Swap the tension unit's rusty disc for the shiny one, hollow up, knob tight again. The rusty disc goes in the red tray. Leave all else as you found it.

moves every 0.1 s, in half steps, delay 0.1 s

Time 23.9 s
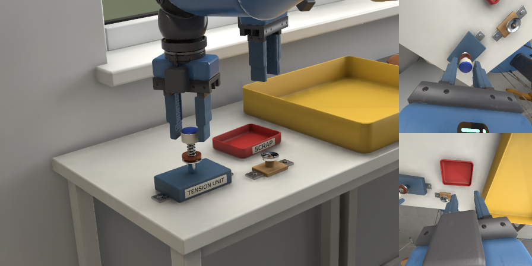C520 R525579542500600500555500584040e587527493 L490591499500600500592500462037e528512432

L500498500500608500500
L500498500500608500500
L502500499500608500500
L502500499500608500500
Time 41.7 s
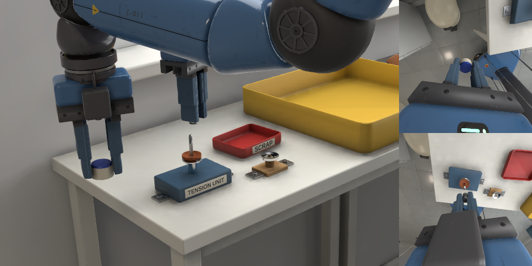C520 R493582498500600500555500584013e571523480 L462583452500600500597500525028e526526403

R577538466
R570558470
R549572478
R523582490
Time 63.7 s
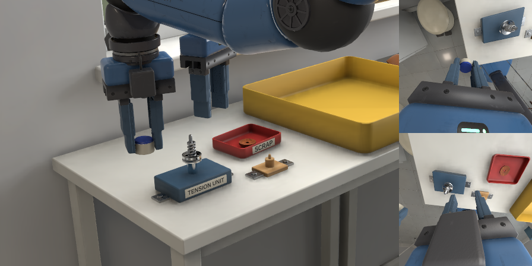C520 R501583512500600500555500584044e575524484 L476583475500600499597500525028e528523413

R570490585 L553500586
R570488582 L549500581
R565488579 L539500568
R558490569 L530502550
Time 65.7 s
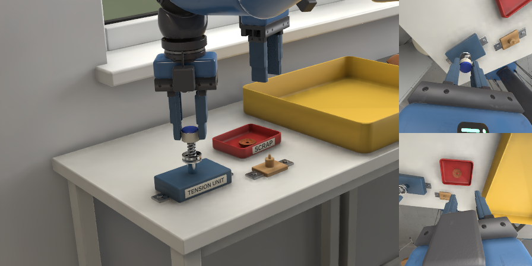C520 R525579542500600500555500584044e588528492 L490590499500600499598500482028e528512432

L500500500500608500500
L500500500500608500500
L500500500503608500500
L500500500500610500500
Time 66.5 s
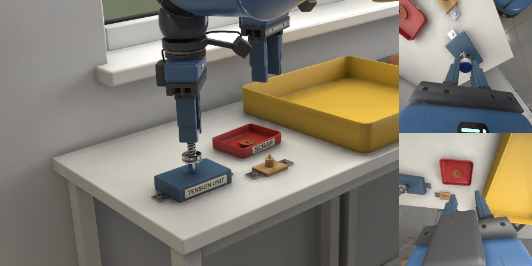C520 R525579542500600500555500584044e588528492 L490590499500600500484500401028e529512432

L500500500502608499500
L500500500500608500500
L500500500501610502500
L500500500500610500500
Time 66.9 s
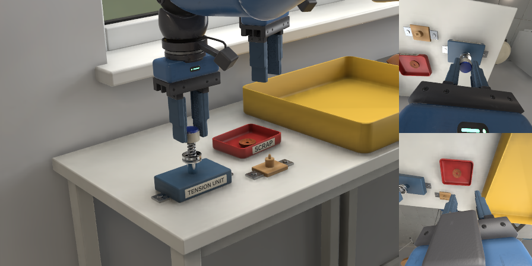C520 R525579542500600500555500584044e588528492 L490590499500600500417500444028e528512432

L500500500500608500500
L500500500500608500500
L500500500500610500500
L500500500500608500500
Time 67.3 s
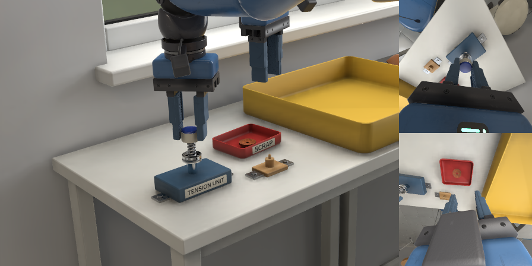C520 R525579542500600500555500584044e588528492 L490591499500600500406500534028e528512432

L500500500500608500500
L500500500501608502500
L500500500500608500500
L501500502500608500500
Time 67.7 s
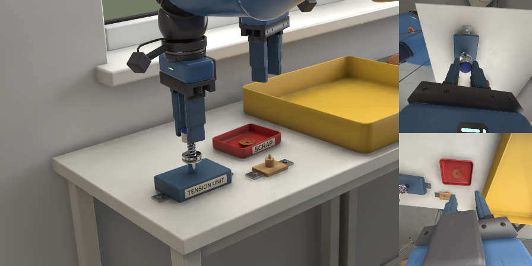C520 R525579542500600500555500584044e588528492 L490591499500600500460500592028e528512432

L500500500501608502500
L500500500500608500500
L500500500500608500500
L500500500500602500500
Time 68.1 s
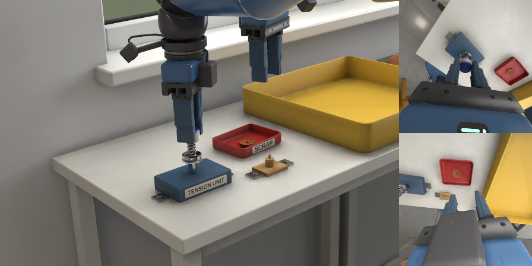C520 R525579542500600500555500584044e588528492 L490591499500600500540500592028e528512432

L500500500500564500500
hold
hold
hold
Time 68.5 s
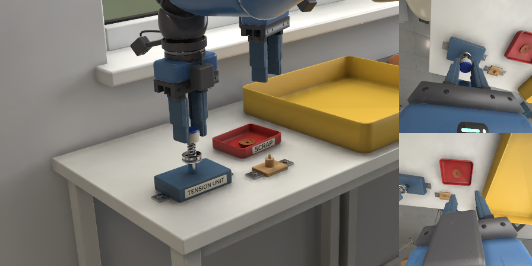C520 R525579542500600500555500584044e588528492 L490591499500600500572500570028e528512432

hold
hold
L500502500
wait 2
L500502500500502500510
L500502500500502500509
hold
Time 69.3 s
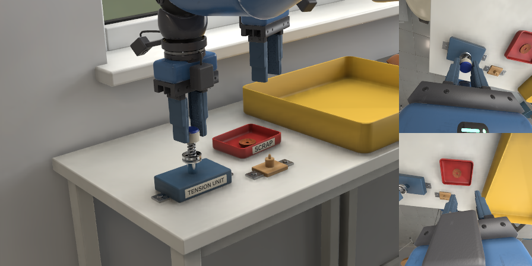C520 R525579542500600500555500584044e588528492 L490591499500600500572500569028e528512432

hold
hold
hold
L500500500500474500500
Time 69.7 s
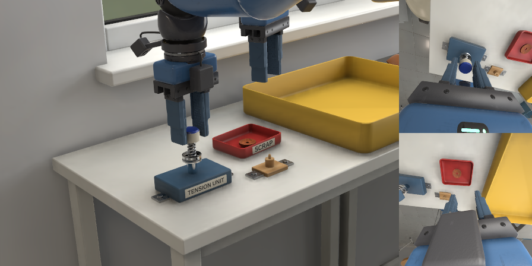C520 R525579542500600500555500584044e588528492 L490591499500600500572500569037e528512432

L502500499500430500500
L502500499500402500500
L500500500500394500500
L500500500500392500500
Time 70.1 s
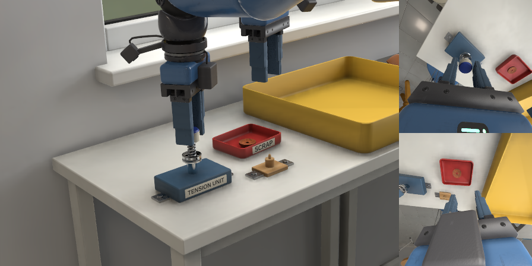C520 R525579542500600500555500584044e588528492 L490591499500600500526500597037e528512432

L500498500500392500500
L502498499500392500500
L502500499500392500500
L500500500500392500500
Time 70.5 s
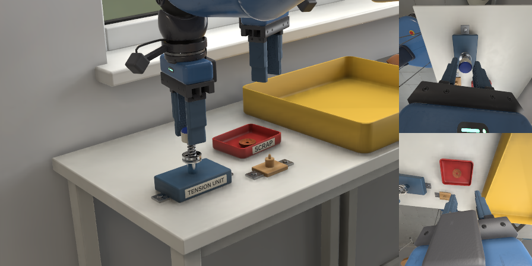C520 R525579542500600500555500584044e588528492 L490591499500600500447500585037e528512432

L500500500500392500500
L500500500500392500500
L502500499499392498500
L500498500499392498500
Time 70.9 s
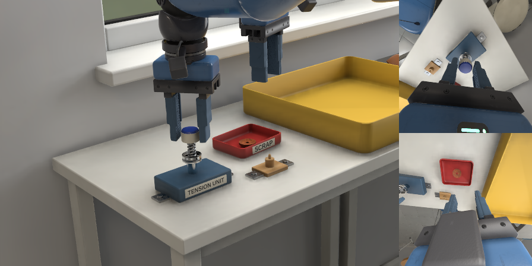C520 R525579542500600500555500584044e588528492 L490591499500600500402500518037e528512432

L499498498500392500500
L499500498500392500500
L500500500500390500500
L500498500500392500500
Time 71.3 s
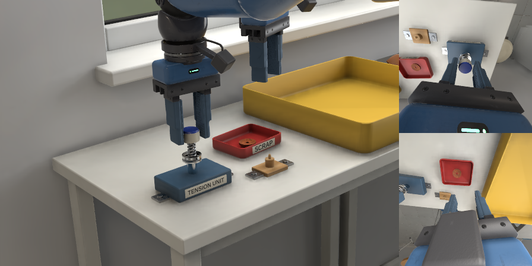C520 R525579542500600500555500584044e588528492 L490591499500600500420500440037e528512432

L500498500500392500500
L502500499500392500500
L500500500500392500500
L500500500500392500500
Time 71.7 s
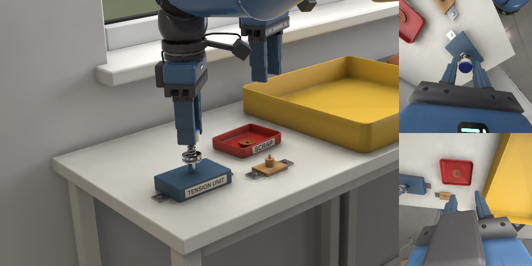C520 R525579542500600500555500584044e588528492 L490591499500600500489500401037e528512432

L500500500500392500500
L502500499500392500500
L500498500500392500500
L500498500500390500500
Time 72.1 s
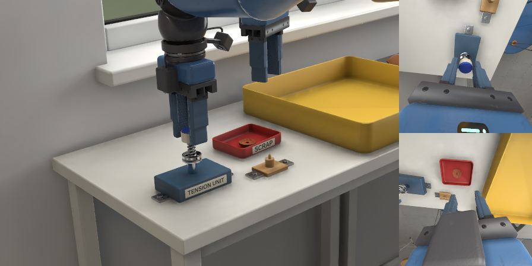C520 R525579542500600500555500584044e588528492 L490591499500600500565500424037e528512432

L500500500500392500500
L502500499500392500500
L500498500500392500500
L500500500500416500500
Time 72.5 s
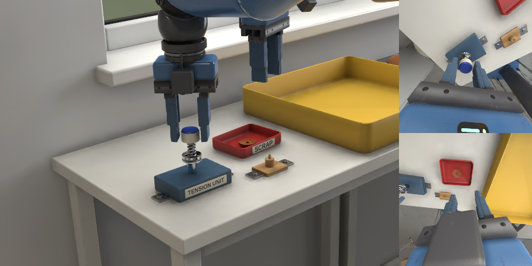C520 R525579542500600500555500584044e588528492 L490591499500600500599500487037e528512432

L500500500500460500500
hold
hold
L500498500500500500463
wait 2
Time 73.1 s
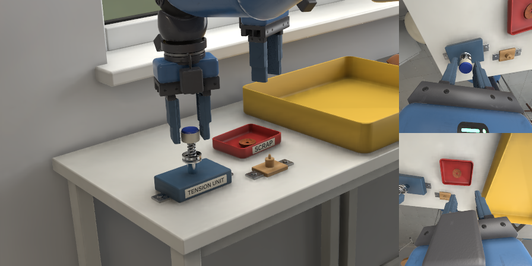C520 R525579542500600500555500584044e588528492 L490591499500600500597500525037e528512432

hold
hold
hold
L500500500500508500500
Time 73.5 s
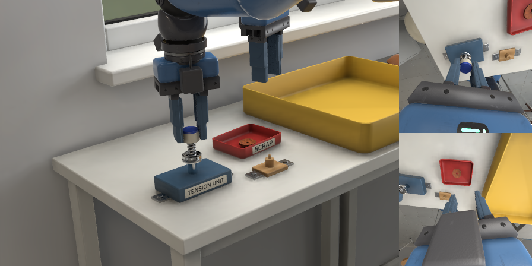C520 R525579542500600500555500584044e588528492 L490591499500600500597500525027e528512432

L500500500500546500500
L500500500501586502500
L500500500501604502500
L500500500500608500500
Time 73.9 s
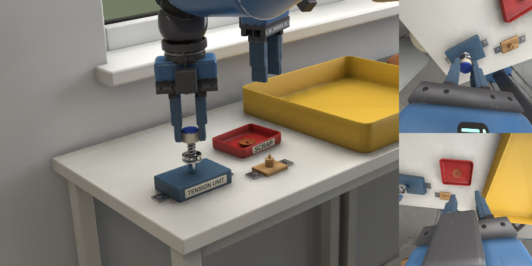C520 R525579542500600500555500584044e588528492 L490591499500600500600500501027e528512432

L500500500500610500500
L500500500500608500500
L500500500500608500500
L500500500500610500500
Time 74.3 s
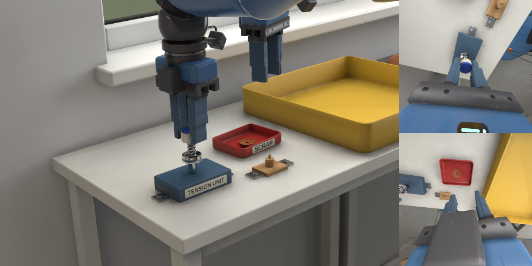C520 R525579542500600500555500584044e588528492 L490591499500600500561500421027e528512432

L500500500500608500500
L500500500500608500500
L500500500500608500500
L500500500500608500500
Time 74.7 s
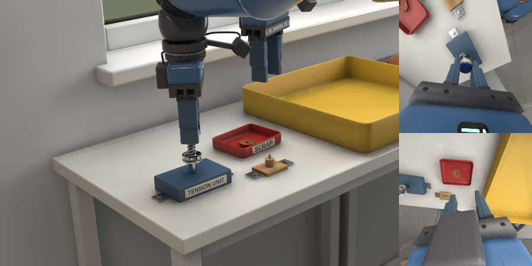C520 R525579542500600500555500584044e588528492 L490591499500600500494500400027e528512432

L500500500500608500500
L500500500500608500500
L500500500500610500500
L500500500500608500500
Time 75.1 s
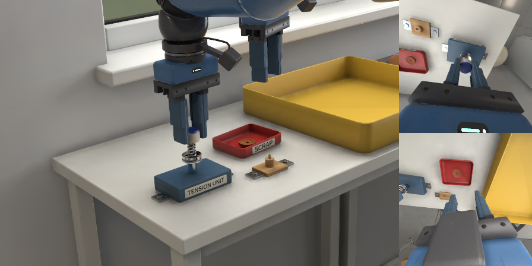C520 R525579542500600500555500584044e588528492 L490591499500600500423500436027e528512432

L500500500500608500500
L500500500500608500500
L500500500500608500500
L500500500500608500500
